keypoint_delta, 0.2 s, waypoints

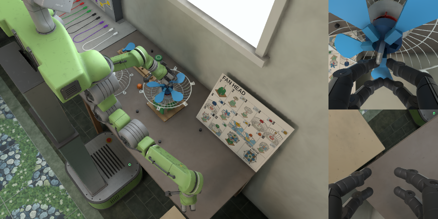R 95 1251 328, 0 100 1, -12 -1 99, 36, tips 19 -26 147, 18 26 146, -18 26 147, -18 -26 147. L 42 1144 907, 62 78 11, -35 16 92, 7, tips 18 11 147, 18 -13 147, -18 -5 146, -18 7 146. Base. Camera 1350, 0 84 54, 100 0 0

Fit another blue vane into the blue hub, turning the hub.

R500500500501501495500501504t500500500i500500500m500500500r500501500 L511498486488505511483512524t500493497i501511496m500508496r500492497 B500500500
